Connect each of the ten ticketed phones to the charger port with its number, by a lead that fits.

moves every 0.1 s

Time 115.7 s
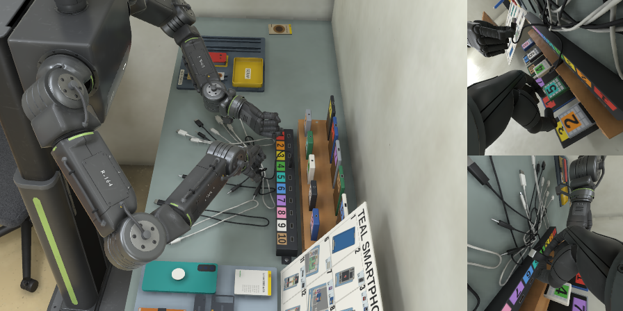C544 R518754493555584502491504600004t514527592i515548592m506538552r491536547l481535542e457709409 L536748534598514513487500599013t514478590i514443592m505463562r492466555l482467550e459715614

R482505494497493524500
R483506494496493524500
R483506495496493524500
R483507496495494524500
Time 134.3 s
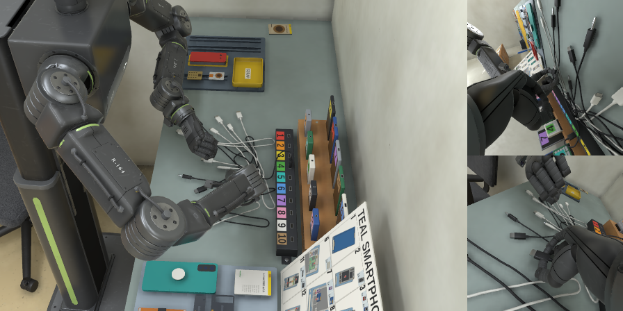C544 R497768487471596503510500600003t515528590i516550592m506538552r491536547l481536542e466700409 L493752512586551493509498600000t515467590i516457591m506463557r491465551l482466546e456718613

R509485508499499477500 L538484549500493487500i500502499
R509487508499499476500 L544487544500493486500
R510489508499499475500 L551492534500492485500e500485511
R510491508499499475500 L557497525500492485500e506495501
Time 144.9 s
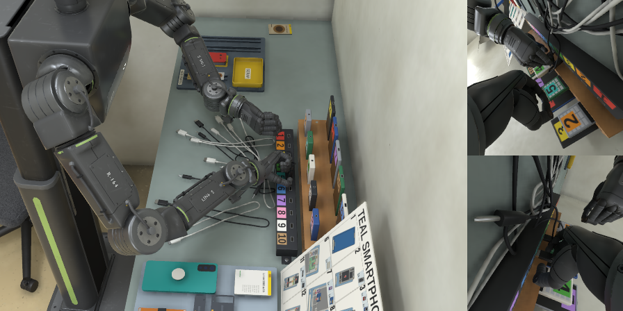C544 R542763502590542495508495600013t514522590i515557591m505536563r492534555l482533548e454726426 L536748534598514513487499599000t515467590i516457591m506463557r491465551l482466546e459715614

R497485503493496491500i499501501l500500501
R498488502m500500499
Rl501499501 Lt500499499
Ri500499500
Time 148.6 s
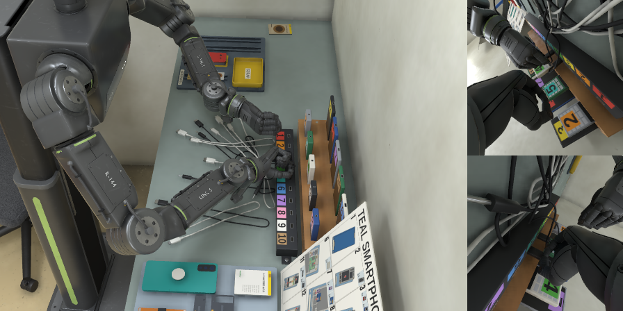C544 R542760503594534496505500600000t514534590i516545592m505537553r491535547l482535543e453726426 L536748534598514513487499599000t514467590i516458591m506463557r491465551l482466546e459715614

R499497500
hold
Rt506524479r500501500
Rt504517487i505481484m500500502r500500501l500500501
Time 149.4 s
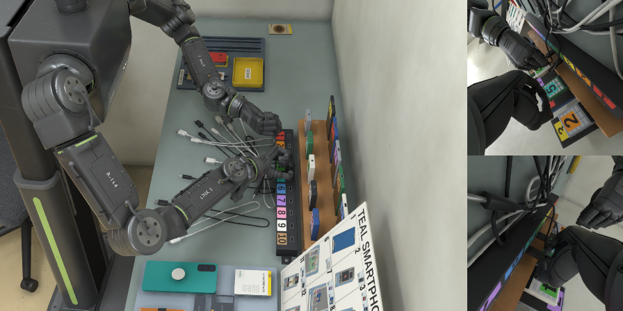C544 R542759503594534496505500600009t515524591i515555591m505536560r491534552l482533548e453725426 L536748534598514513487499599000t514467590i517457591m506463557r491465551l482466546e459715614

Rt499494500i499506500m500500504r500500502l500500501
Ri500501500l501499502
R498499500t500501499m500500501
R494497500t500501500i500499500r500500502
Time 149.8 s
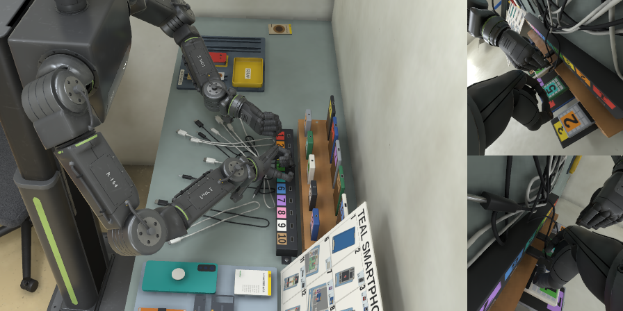C544 R542759503594534496505500600014t514521590i514558591m505536563r491534554l482532549e454725426 L536748534598514513487499599000t514467589i517457591m506463557r491465551l482466546e459715614

R487495500 Lt501498500i500502500
R479492500
R474491501e492498487 Li500502499
R479492501e494497490
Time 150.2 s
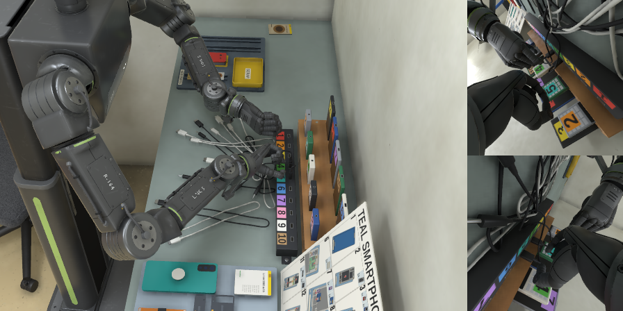C544 R535757503594534496505500600014t514521591i514558591m505537563r491534555l482532550e451725423 L536748534598514513487499599000t515467590i517458591m506463557r491465551l482466546e459715614

Re498498494
hold
hold
hold
R499495497500501499500 L497499502502503503500
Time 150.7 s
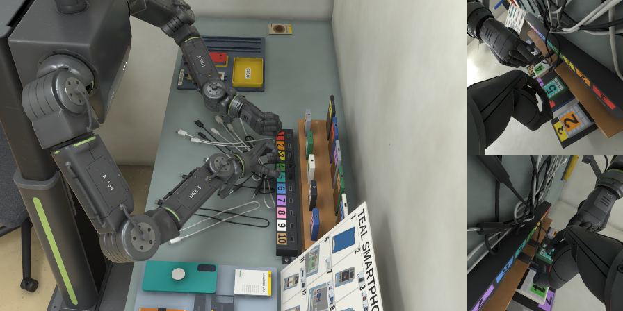C544 R534756503594534496505500600014t514521591i514558591m505537563r491534555l482532550e451725422 L536748534598514513487499599000t515467590i517458591m506463557r491465551l482466546e459715614

R499491495500502497500 L494498505505505507500t500499499i500500499m500500501r500500501l501500501
R499487492499503496500 L492498508508508512500t500502500i499496500m500500504r500500502l500500501
R499485490499504494500 L491498510511510516500t500503500i499495501m500500505l500500501
R499485488499505493500 L490498512512511518500t500505501i499493501r500500502l500500501
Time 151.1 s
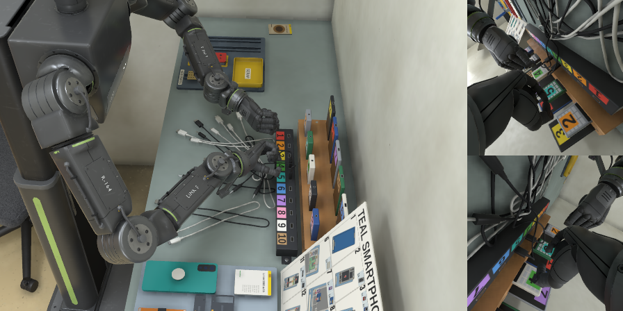C544 R534753501595531494507500600014t514521591i514558591m505537563r491534555l482532550e449725421 L534748535597522509493493599000t514468590i516455591m506463559r491465552l482466547e461709619

R499486487499506492500 L490499512512511519500t500503501l500500501
R499488487499507492500 L489499512512511519500t500503500i499496500r500500502l500500501
R499491487499507492500 L490500511512511519500l500500501
R499494488499506493500 L490500511512512519500t500502500i499498500l500500501
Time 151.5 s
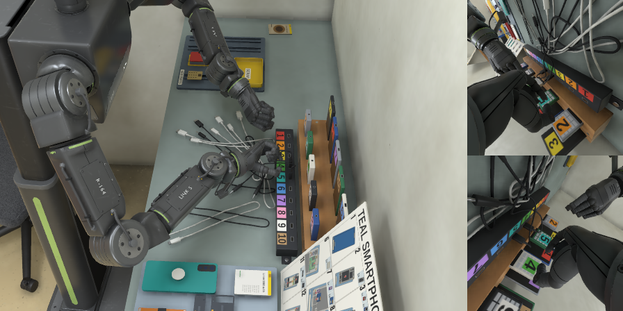C544 R534748497596522486514501599014t514521591i514558591m505537563r491534555l482532550e444727421 L531749539590543500510478597003t514472590i515449592m506463562r492465554l481467548e466695624

R499497488499506493500 L490501511512512519500t500502500r500501501l500500501
R499500489499505494500 L491502512513512519500t500502500i500498500
R499502491499504495500 L491502511513511519500t500502500i500498500l501500501
R499502494500503496500 L491503511513511519500t500502500i500498500e528449489
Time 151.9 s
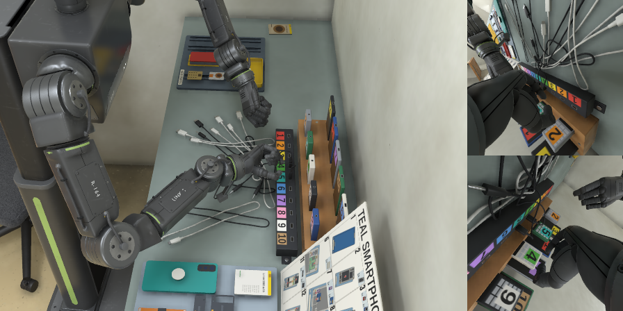C544 R534748493597516480520500598014t514521591i514558591m505537563r491534555l482532550e440730422 L527750543579561496529469591006t514474590i515447592m506463562r492466555l481467549e473681625

L491503511513511519500t500502500i500498500e527454485
R499500498500501499500 L492504512513511519500t500502500e523462485
L492504512513511519500t500502500i500498500l500501501e517477487
L491505511513511519500e512493489
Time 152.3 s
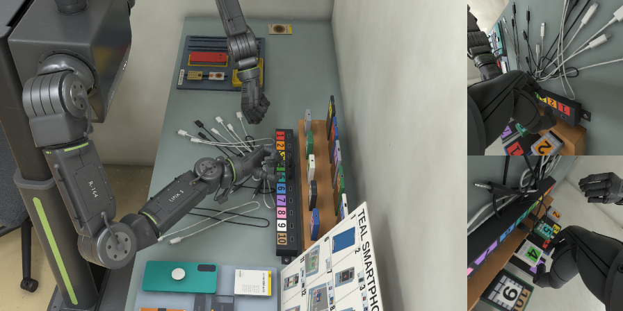C544 R534748492597514479522500598014t514521591i514558591m505537563r491534555l482532550e438731423 L524752547564577497546465581009t514476590i515445592m506463562r492466555l482467550e480668621

L490506510513511520500t500502500i499498500e512502488
L490506509513512520500
L490507509512512520500
L490507508512512519500
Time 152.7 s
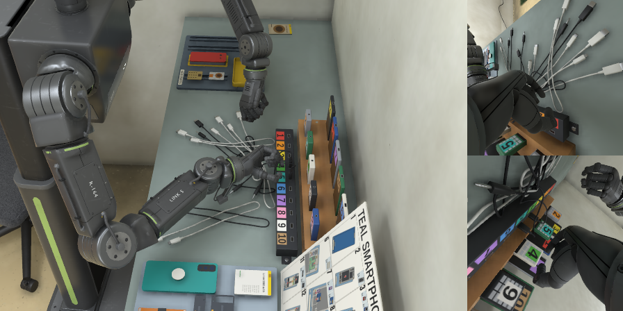C544 R534748492597514479522500598014t514521591i514558591m505537563r491534555l482532550e438731423 L521755551545589501564466569012t514478590i514443592m506463562r492466555l482468550e484668617

L491508508512511519500t500501501i500499500
L491509509513511518500
L491510509513511518500t500501500
L491511509513511518500
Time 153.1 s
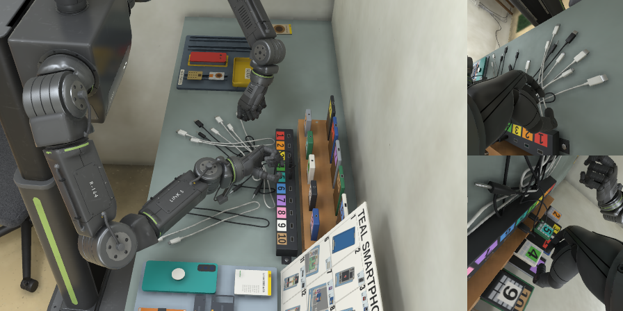C544 R534748492597514479522500598014t514521591i514558591m505537563r491534555l482532550e438731423 L517758554527596510579473555013t514479591i514442592m506463562r492466555l482468550e489670611

L491512509512511519500
L491513509512511519500
L490513509513512519500e517513468
L490514509513512518500e517513465
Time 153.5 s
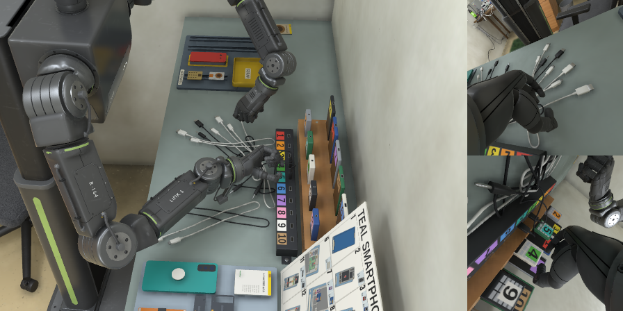C544 R534748492597514479522500598014t514521591i514558591m505537563r491534555l482532550e438731423 L514762558507598520590485542013t514479590i514442592m506463562r492466555l482468550e495674602

L491514509513511517500e516511463
L492513508511510515500e514509464
L493511506509508513500e512508466
L495507504506505508500e508505476
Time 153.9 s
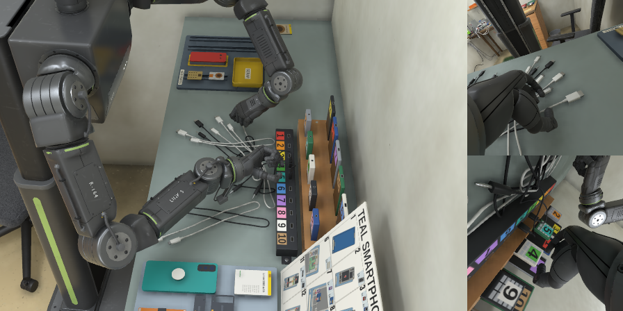C544 R534748492597514479522500598014t514521591i514558591m505537563r491534555l482532550e438731423 L511767561492594533596497529014t514479590i514442592m506463562r492466555l482468550e500677591

L497503502503503504500
hold
hold
hold
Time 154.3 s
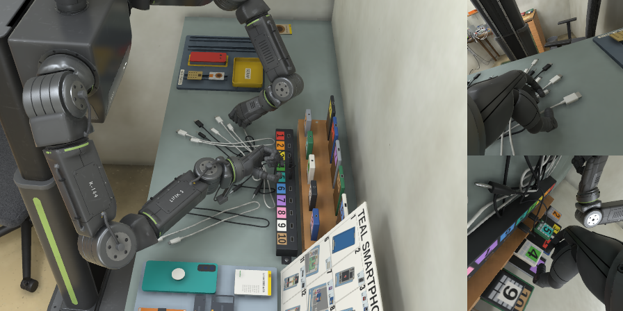C544 R534748492597514479522500598014t514521591i514558591m505537563r491534555l482532550e438731423 L510768561490593535596500527014t514479590i514442592m506463562r492466555l482468550e501678588

hold
L497500507501501500500
L494502515501502500500i500501500
L491504523501503500500t500499500
L490507526500503500500
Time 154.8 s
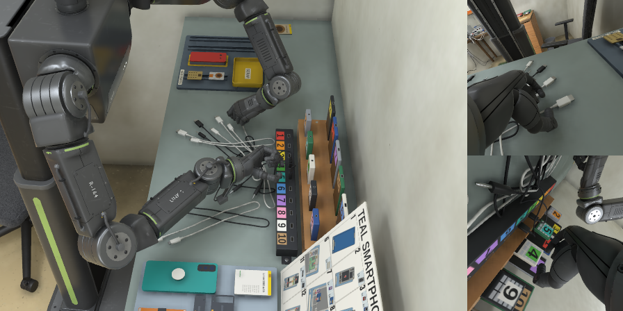C544 R534748492597514479522500598014t514521591i514558591m505537563r491534555l482532550e438731423 L509769566491593536597500525013t514479590i514443592m506463562r492466555l482468550e500678590

L492510521500503500500
L494513514
L497514506e500508496
L498513502
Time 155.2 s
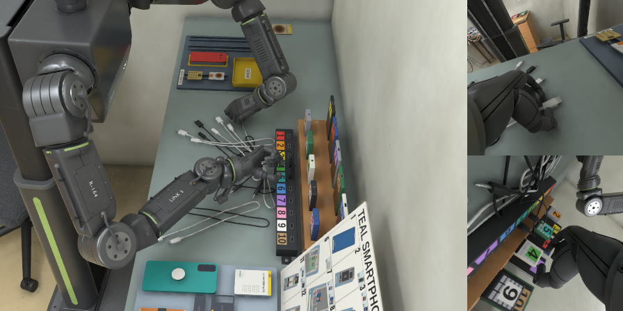C544 R534748492597514479522500598014t514521591i514558591m505537563r491534555l482532550e438731423 L507773571491593536597500523012t514478590i514443592m506463562r492466555l482468550e499679593

L499509500
L499506500
L499504500
hold
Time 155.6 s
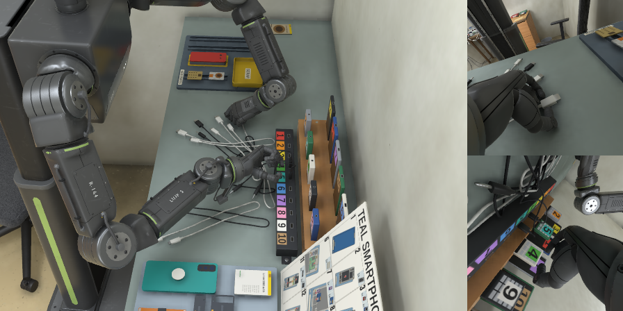C544 R534748492597514479522500598014t514521591i514558591m505537563r491534555l482532550e438731423 L507775571491593536597500523012t514478590i514443591m506463562r492466555l482468550e499681591

hold
Lt500498500i500502500
Lt500496500i500505500
hold
Lt500496501i501504501
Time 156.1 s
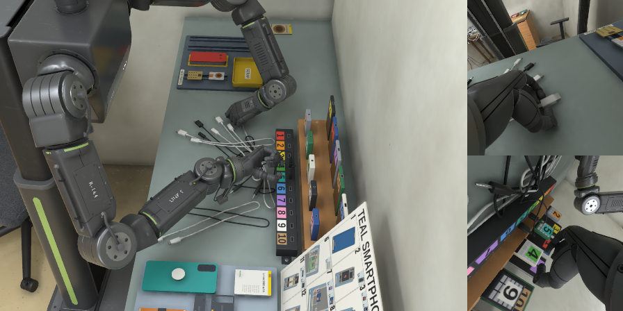C544 R534748492597514479522500598014t514521591i514558591m505537563r491534555l482532550e438731423 L507775571491593536597500523008t515476590i515447591m506463562r492466555l482468550e499681591

L498501500i500504501
Li500504501
Lt499497500i500505500
Lt499500499i500501499
Lt500497498i501503498m500500498r500500498l501500498
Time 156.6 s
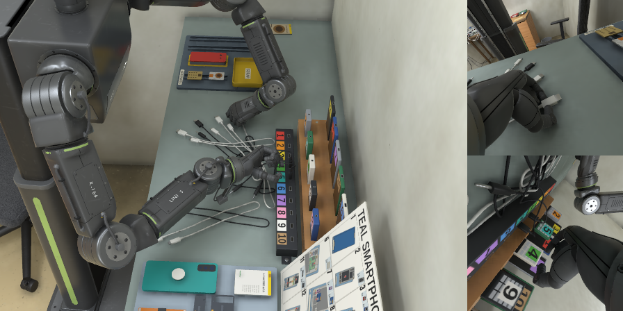C544 R534748492597514479522500598014t514521591i514558591m505537563r491534555l482532550e438731423 L507775571491593536597500523005t515474590i515450592m506463562r492466555l482468550e499681591

Li501503498m500500497
Lt500495499i501505499r500500497
Lm500500497l501500498
Lm500500497r500500498
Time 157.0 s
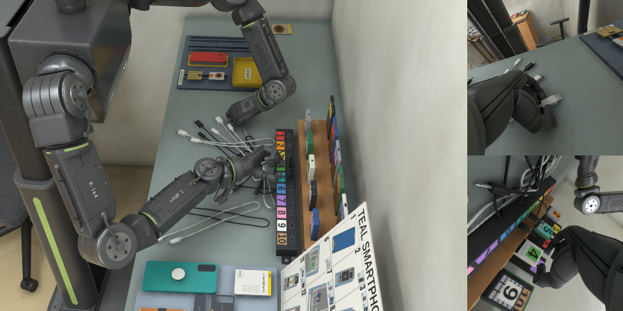C544 R534748492597514479522500598014t514521591i514558591m505537563r491534555l482532550e438731423 L507775571491593536597500523004t515474590i516451591m506463559r492466553l483467548e499681591

hold
Lm500500497r500500498l500500498
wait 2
L499498501t500491497i501508496m500499498r500499498l500499499
L499494500t501486494i502512493l500499499
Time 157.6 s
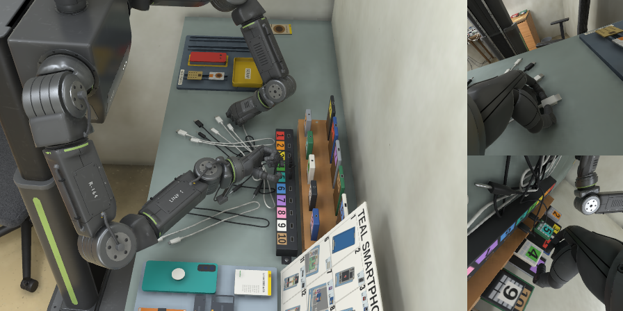C544 R534748492597514479522500598014t514521591i514558591m505537563r491534555l482532550e438731423 L507775571491593536597500523004t515474590i516451591m506463555r492467550l482467545e499681591

L499488500t501485493i502513492r500499498l500499499
L499482498499499499500t501489495i502511494m500500499r500499498l500499499
L500478496497497496500t500493497i500508496l500499499
L501476493495495493500l500499499
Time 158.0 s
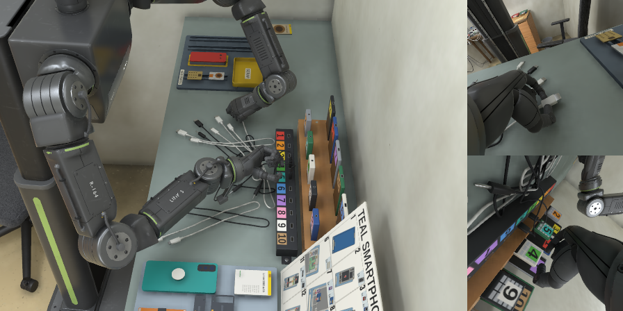C544 R534748492597514479522500598014t514521591i514558591m505537563r491534555l482532550e438731423 L507771570492593536597500523004t515473590i516451592m506462553r492465548l482466544e498677594

L502478488492492490500t501493497r499499499l500499499e494477519
L503482485489490487500e492480521
L504486482487488485500e488485525
L504490481486488484500e486493526
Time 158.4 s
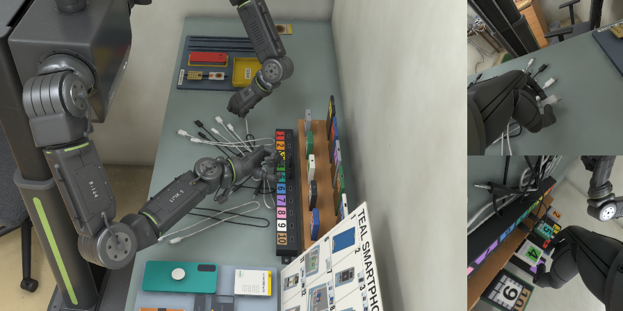C544 R534748492597514479522500598014t514521591i514558591m505537563r491534555l482532550e438731423 L509764566502597525594489533004t515473590i515451592m506462553r491464547l482465543e496671601

L504492481486488484500e482499529
L503493481486488484500t501491496i502509495e480506529
L504493481486487484500t500493497i501508496e479509528
L504494481486487484500t501491496i502509495
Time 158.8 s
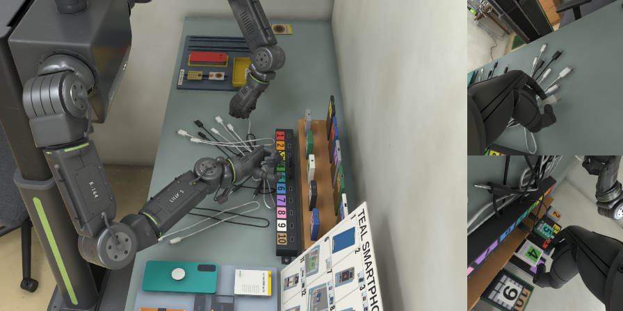C544 R534748492597514479522500598014t514521591i514558591m505537563r491534555l482532550e438731423 L511762559517598512585479548004t516473590i515451592m506462553r491464547l482465543e489671611

L504494481486487484500t500490495i502510494
L504494480486488484500t501488494i503512493
L504494480486488484500t500490495i502511494
L504494480486488484500t500491496i502509495
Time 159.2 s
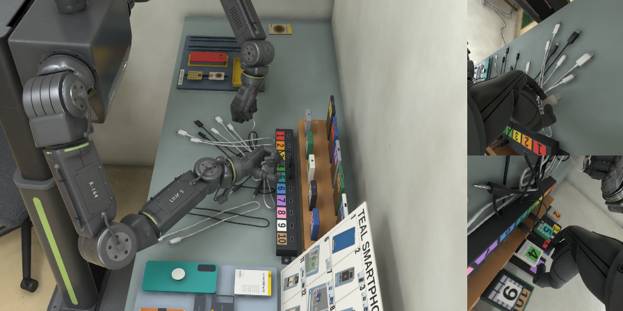C544 R534748492597514479522500598014t514521591i514558591m505537563r491534555l482532550e438731423 L513760552534594501572473564004t516473590i515451592m506462553r491464547l482465543e484672617

L503494480486488484500t500490495i502510494
L503494480486488483500t501488494i503512493
L503495480486488483500t501487493i503513492
L503495479486488484500t501485492i503514491
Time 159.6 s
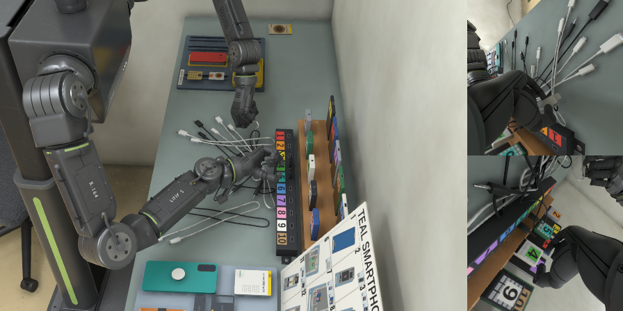C544 R534748492597514479522500598014t514521591i514558591m505537563r491534555l482532550e438731423 L516758546552585493557472577004t516473590i515451592m506462553r491464547l482465543e480673620

L503495478486488484500i503515491
L504495478486488484500
L505495479485488483500
L507496479486488483500
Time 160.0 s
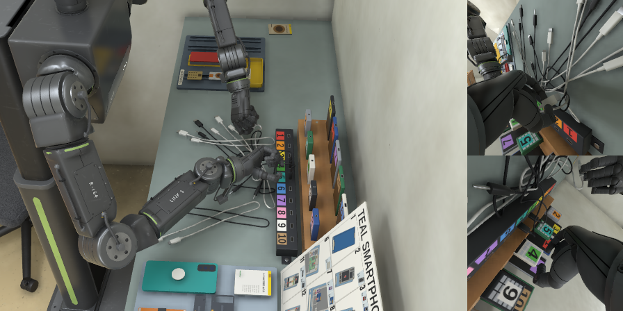C544 R534748492597514479522500598014t514521591i514558591m505537563r491534555l482532550e438731423 L517757539565575489543475587004t516473591i516451592m506462553r491464547l482465543e475681623

L510496480486487483500
L512497479486487483500
L514497479486487483500
L517498479486487483500
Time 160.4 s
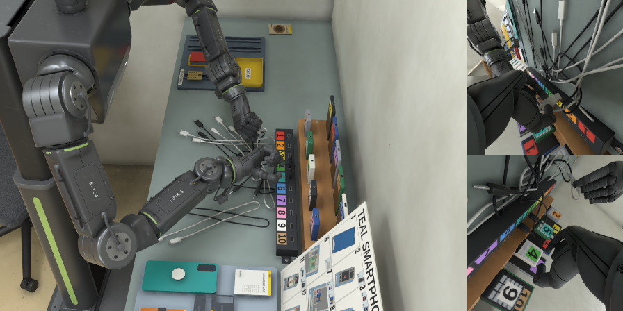C544 R534748492597514479522500598014t514521591i514558591m505537563r491534555l482532550e438731423 L522755532581558489525484596004t516473591i516451592m506462553r491464547l482465543e468697622

L522499479486487482500
L528501479487487483500
L534504482489488485500
L539507485491490489500
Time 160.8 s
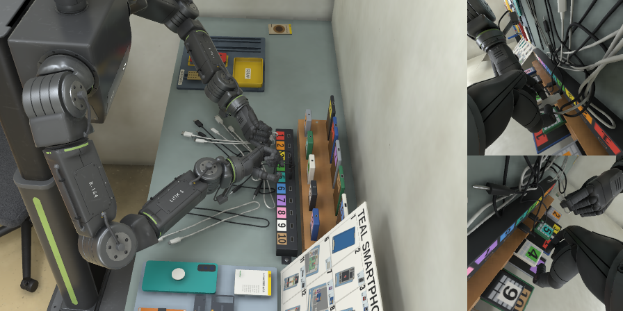C544 R534748492597514479522500598014t514521591i514558591m505537563r491534555l482532550e438731423 L531754525591541493510496599004t516473591i516451592m506462553r491464547l482465543e461714614

L537507490495494492500
L531506494497497496500
L519504498499498498500
L509502500t501486493i502514492
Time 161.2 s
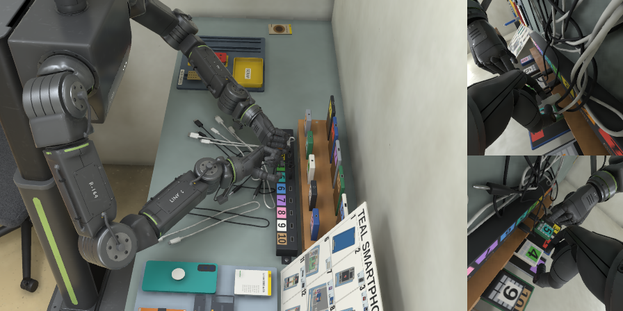C544 R534748492597514479522500598014t514521591i514558591m505537563r491534555l482532550e438731423 L542756522594535495505501600004t516473591i516451592m506462553r491464547l482465543e461721607

Lt500490496i501510495m500500499
Lt500492497i501508496
hold
hold
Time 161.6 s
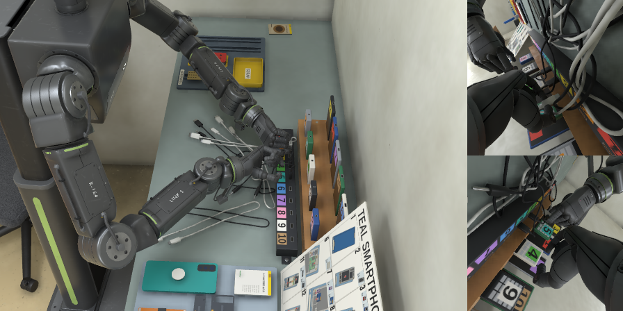C544 R534748492597514479522500598014t514521591i514558591m505537563r491534555l482532550e438731423 L542757522594535496504501600004t515473591i515451592m506462552r491464547l482465543e461721606

hold
hold
hold
hold
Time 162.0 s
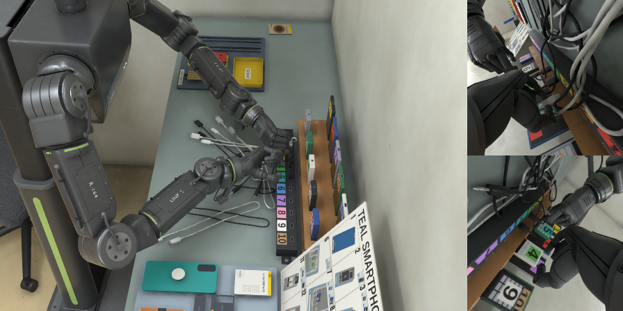C544 R534748492597514479522500598014t514521591i514558591m505537563r491534555l482532550e438731423 L542757522594535496504501600004t515473591i516451592m506462552r491464547l482465543e461721606

hold
hold
hold
hold
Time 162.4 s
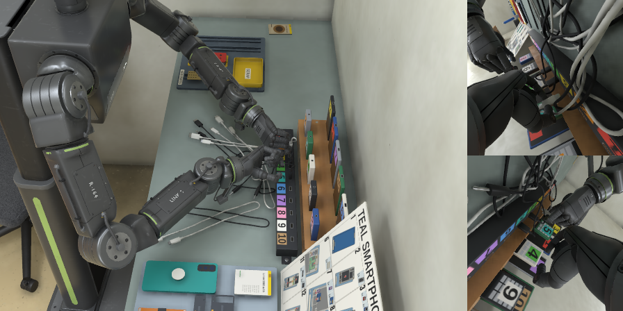C544 R534748492597514479522500598014t514521591i514558591m505537563r491534555l482532550e438731423 L542757522594535496504501600004t515473591i516451592m506462552r491464547l482465543e461721606

hold
hold
hold
hold
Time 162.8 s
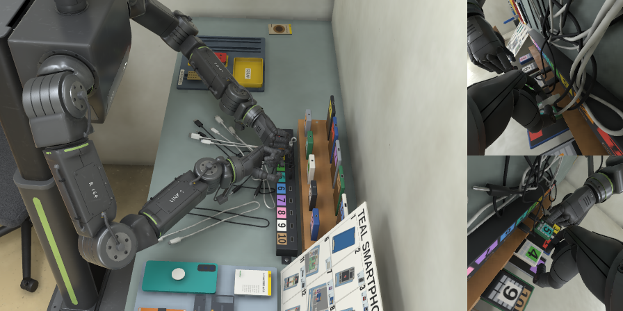C544 R534748492597514479522500598014t514521591i514558591m505537563r491534555l482532550e438731423 L542757522594535496504501600004t515473591i516451592m506462552r491464547l482465543e461721606

hold
hold
hold
R498499500
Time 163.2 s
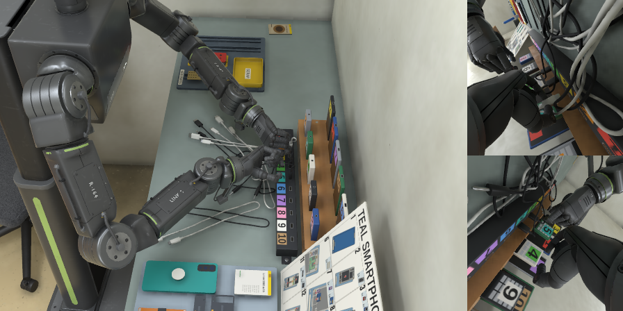C544 R534748492597514479522500598014t514521591i514558591m505537563r491534555l482532550e438731423 L542757522594535496504501600004t515473591i516451592m506462552r491464547l482465543e461721606

R493499500 L500500500500502500500
R488499501 L501501500500503500500t500493497i501507496
R483500501 L501502500499504499500
R482500501 L501503500499503499500
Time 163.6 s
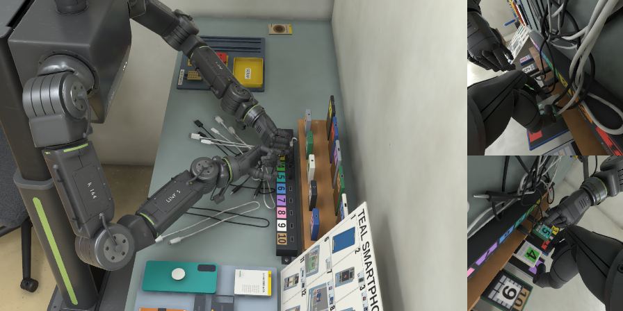C544 R531748492597514479522500598014t514521591i514558591m505537563r491534555l482532550e436731423 L543757522594535494507501600004t515474591i516451592m506462552r491464547l482465543e462721606

R481500500 L500504499i501507497m500500501
R482499500 L500505499500502500500
R487499500 L500504500500501500500t500494497
hold
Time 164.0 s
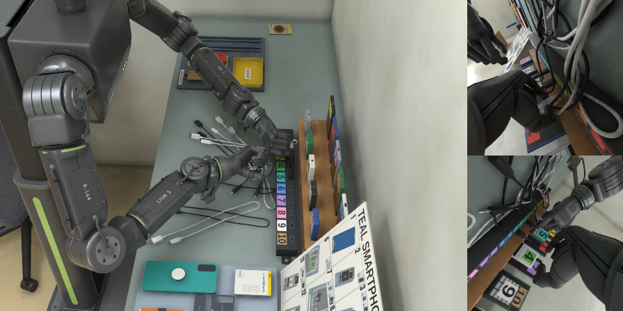C544 R526748492597514479522500598014t514521591i514558591m505537563r491534555l482532550e432732421 L543759522594534491509501600004t515474591i515451593m506462553r491464547l482465543e461722606

hold
hold
hold
hold
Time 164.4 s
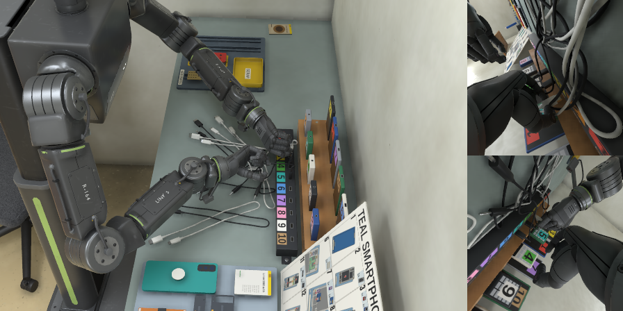C544 R525748492597514479522500598014t514521591i514558591m505537563r491534555l482532550e432732421 L543759522594534491509502600004t515474591i515451593m506462553r491464547l482465543e461722606

R502500494 L499499499499498500500
R505500487 L499500499499495500500
R507500481 L499500499498493500500
R508499479 L499500499498493500500
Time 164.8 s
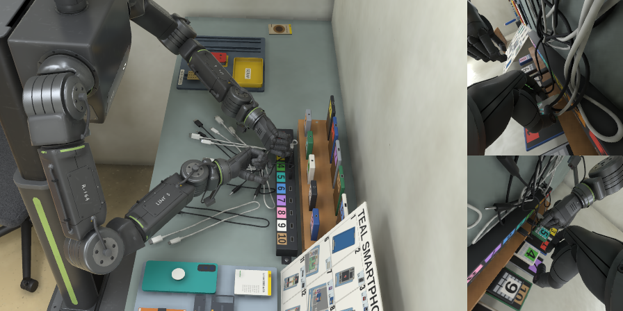C544 R527748489597514479522500598014t514521591i514558591m505537563r491534555l482532550e432731420 L543759522594534494505503600004t515474591i515452593m506462553r491464547l482465543e459724604

R508499478 L499500499498493500500
R508499480 L499500499498493500500
R506499485
hold
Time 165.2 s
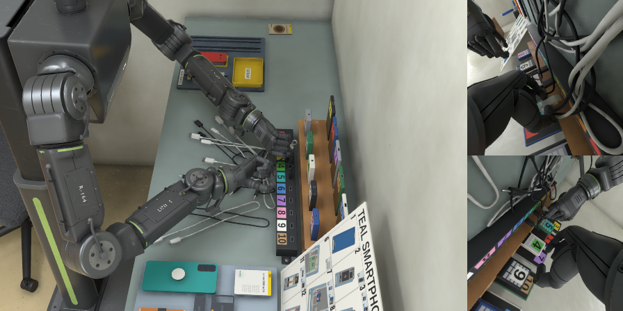C544 R530748483597514479521500598014t514521591i514558591m505537563r491534555l482532550e432729416 L543759522594534501498505600004t515474591i515452593m506462553r491464547l482465543e457727602

hold
L499499500500499500500
hold
hold
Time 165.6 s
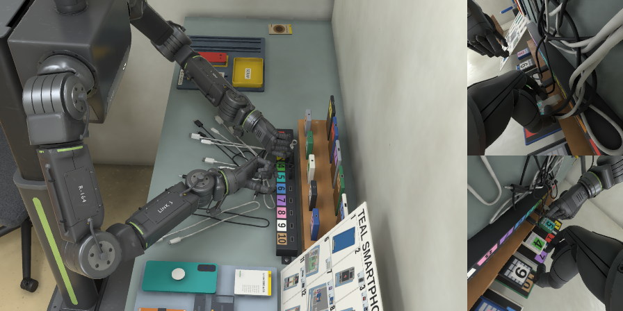C544 R530748482597514479522500598014t514521591i514558591m505537563r491534555l482532550e432728416 L543759522594534502496505600004t515474591i515452593m506462553r491464547l482465543e456727601

hold
hold
hold
R499500501
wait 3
R493499501 L500500501501503500500
